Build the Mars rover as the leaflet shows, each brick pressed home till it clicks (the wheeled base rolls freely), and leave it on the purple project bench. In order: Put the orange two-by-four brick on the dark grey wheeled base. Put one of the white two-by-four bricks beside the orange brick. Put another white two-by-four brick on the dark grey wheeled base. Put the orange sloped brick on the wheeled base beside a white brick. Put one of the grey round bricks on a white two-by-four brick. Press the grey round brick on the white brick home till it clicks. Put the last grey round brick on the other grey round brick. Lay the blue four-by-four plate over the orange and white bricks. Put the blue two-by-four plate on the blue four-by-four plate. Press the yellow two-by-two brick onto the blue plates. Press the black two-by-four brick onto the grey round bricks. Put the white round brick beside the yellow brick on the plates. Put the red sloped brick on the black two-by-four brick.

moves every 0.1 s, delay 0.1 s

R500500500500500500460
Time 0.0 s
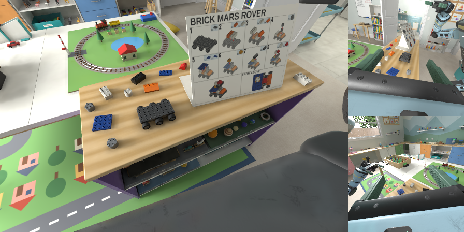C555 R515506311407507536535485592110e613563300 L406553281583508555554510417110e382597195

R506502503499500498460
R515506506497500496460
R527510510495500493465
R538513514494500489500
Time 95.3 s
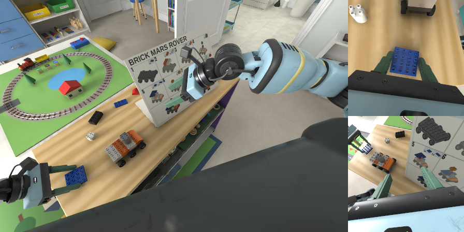C555 R494593335427568509512500599073e608558308 L413637275554577535554500416063e366571185

L500496500500500500490
L500488500500500500490
L500481500
L500479500
L500485500
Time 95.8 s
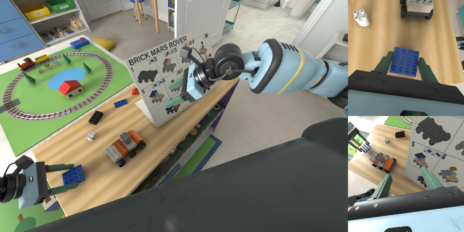C555 R494593335427568509512500599073e608558308 L413633275554577535554500416062e365568185

L500493500
hold
hold
hold
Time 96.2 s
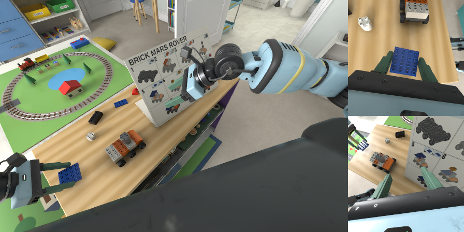C555 R494593335427568509512500599073e608558308 L413629275554577535554500416062e364565185

L501490501
L505481502500499500500
L518480509500497500500
L532484516500495500500
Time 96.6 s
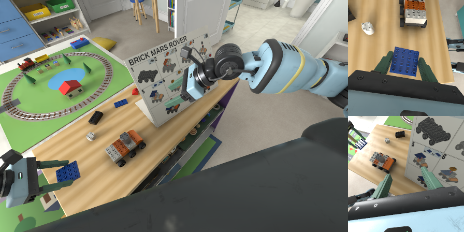C555 R494593335427568509512500599073e608558308 L414623276553577535555500416062e364563185

L541489520500493500500
L543493521500492500500
L543495522500492499500
L541496521500492499500
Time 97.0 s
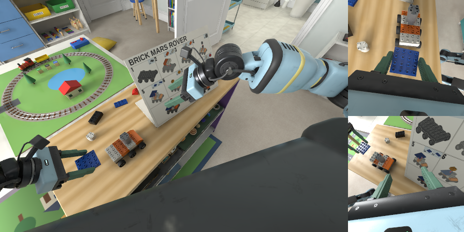C555 R494593335427568509512500599073e608558308 L432619285550577541563500422062e367577193

L534498517500494500500
L527499513500495500500
L521502510500496500500
L516505509
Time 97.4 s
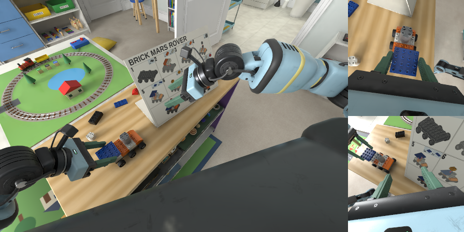C555 R494593335427568509512500599073e608558308 L446618292546577545570500428062e375591206

L511510507500499500500
L506513504
L503509502
hold
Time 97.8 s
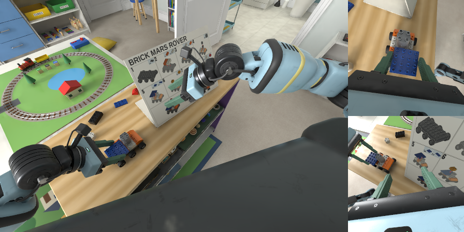C555 R494593335427568509512500599073e608558308 L450622295545577546571500429062e380597210

L500500500
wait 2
L500500500499500500500
L501499500
hold
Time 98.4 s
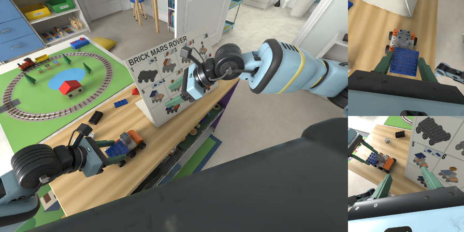C555 R494593335427568509512500599073e608558308 L451623295545577545571500429062e380597210

hold
hold
L501504501
L502509502
L501510501
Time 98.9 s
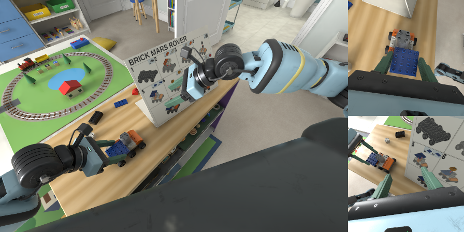C555 R494593335427568509512500599073e608558308 L451623295545577545571500429062e381597211

L498513499498499501500
L498517498
L498520498496500501500
L498520498
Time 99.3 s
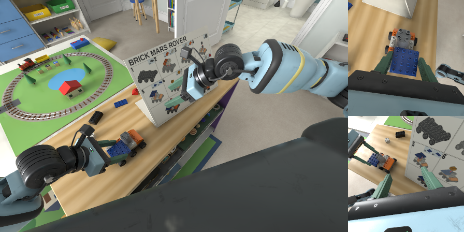C555 R494593335427568509512500599073e608558309 L451624296545576547571501430063e381598210

hold
L498518498
hold
L498517498
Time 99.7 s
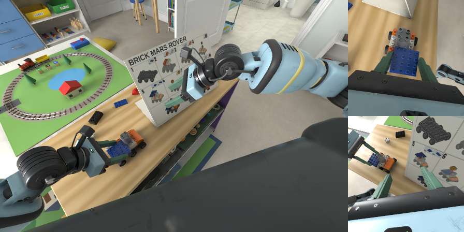C555 R494594335427568509512500599073e608558309 L451625296545576547571501430063e381598210

L499512499495500501500
L499507499496500501500
L500503500
L500501500498500500511
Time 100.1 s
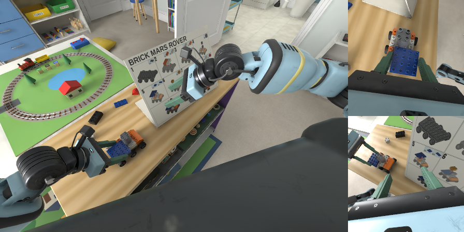C555 R494593335427568509512500599073e608558308 L451624296545576547571501430063e381598210

L500500500
hold
hold
L500499500
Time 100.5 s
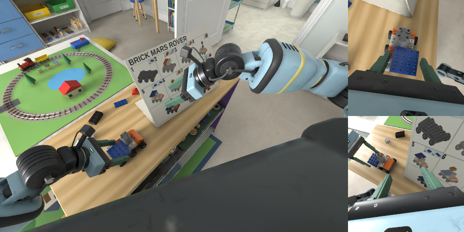C555 R494593335427568509512500599073e608558308 L451624295545577546571500430074e381598210

L500493500
L500488500500500500460
L499491500500500500460
L498497501500500499460
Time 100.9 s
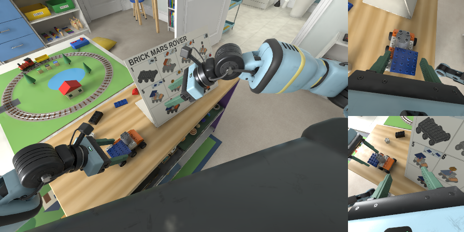C555 R494593335427568509512500599073e608558308 L451622295545577546571500430074e381598211

L498500502500500499462
L498501503
L498500503501500500500
L498501502
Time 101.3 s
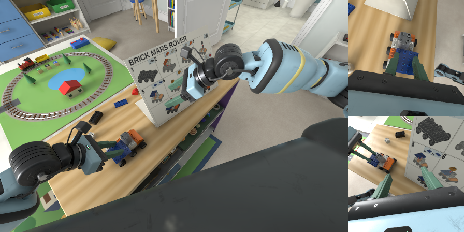C555 R494593335427568509512500599073e608558308 L450621296546576546571500430034e381597212

L499504501
L499508500
L500511499
L500513499499500501500
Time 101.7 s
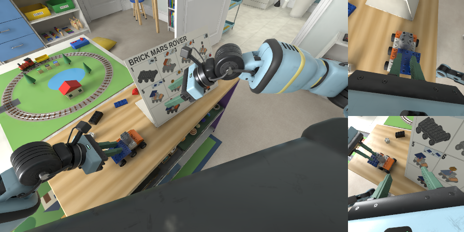C555 R494593335427568509512500599073e608558308 L450622297546576546571500430022e381597211

L499517499497500502500
L499520498
L499521498496500502500
hold
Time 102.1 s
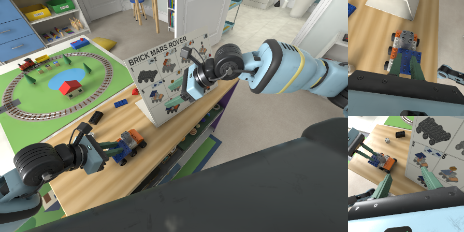C555 R494593335427568509512500599073e608558309 L450623298546575548571502430022e381598211

hold
hold
hold
hold
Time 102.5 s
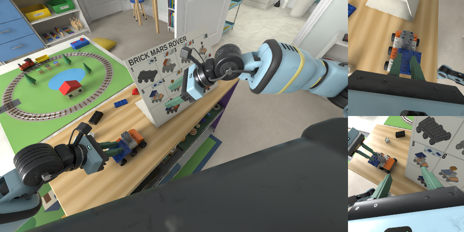C555 R494594335427568509512500599073e608558309 L450623298546575548571501430022e381598210

L499514498496500502500
L499507498497500501500
L500503499
L500498499498500500500
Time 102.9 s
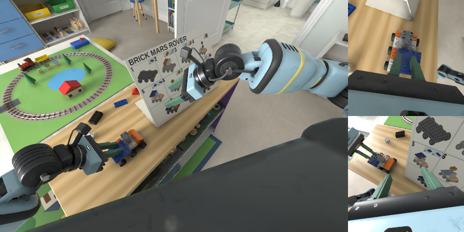C555 R494593335427568509512500599073e608558308 L450623297546575547571501429022e381597210

L501488499
L498478499499500501540
L485474495497498504540
L471474490493495506540
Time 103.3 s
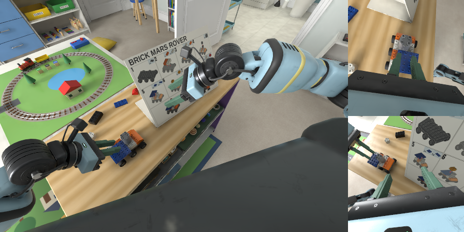C555 R494593335427568509512500599073e608558308 L449617296545576546571500430031e380596212

L460481485490493508539
L454490482489492510500
L451494481488491510500
L450495481487491509500
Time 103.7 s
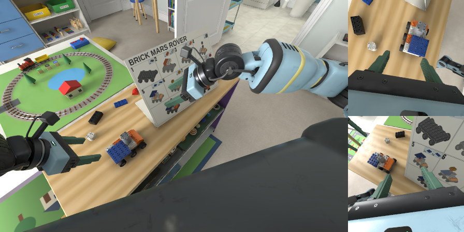C555 R494593335427568509512500599073e608558308 L431610289530588538578500438077e372585210

L451495481487492509500
L451495481487492509500
L452495481486491508500
L452495481486491508500
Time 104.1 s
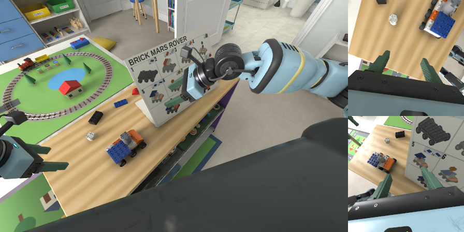C555 R494593335427568509512500599073e608558308 L409607281513596523586500449077e366574204

L453494481486492507500
L456494481487492506500
L464495485489494505500
L474497489492496504500
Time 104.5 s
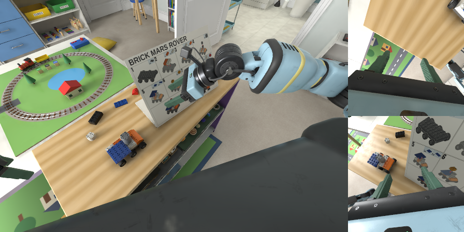C555 R494593335427568509512500599073e608558308 L389604273502600504592500460077e363566200

L487499494496497502500
L496500498499499501500
hold
L500500500
hold
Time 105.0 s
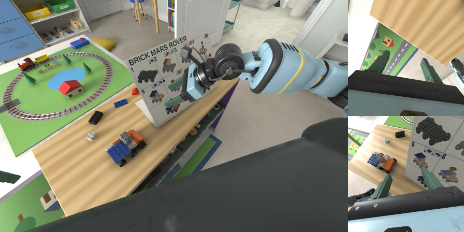C555 R494593335427568509512500599073e608558308 L384604271500600498593500463077e362564199

B503496495
B507489486
B511482477
R502501502500500500500 B515475470
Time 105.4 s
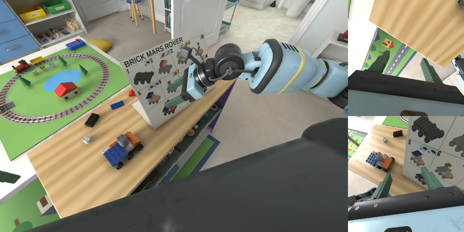C555 R494593335427568509512500599073e607558309 L384604271500600499593500462077e362564198

B518470464
B520467460
B520467459
B519469460
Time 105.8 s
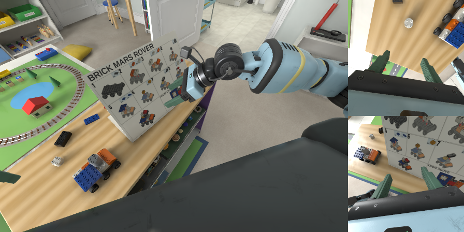C555 R494593335427568509512500599073e605558308 L384604271500600498593500462077e361564195

B517472464
B514477471
B510483479
R499500499 L499500499500500500500 B506490487
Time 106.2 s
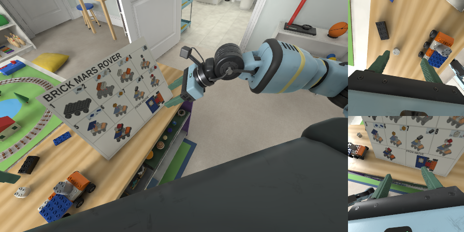C556 R494593335427568509512500599073e606558308 L384604270499600498593500463077e361564197

hold
hold
hold
hold
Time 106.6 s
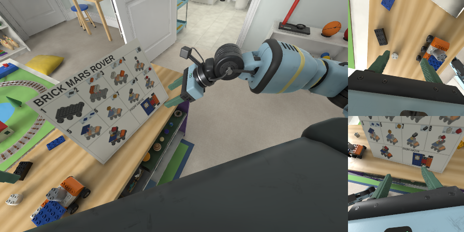C555 R494593335427568509512500599073e608558309 L384604271499600498593500462077e363564200

hold
hold
hold
L496502506499496500500
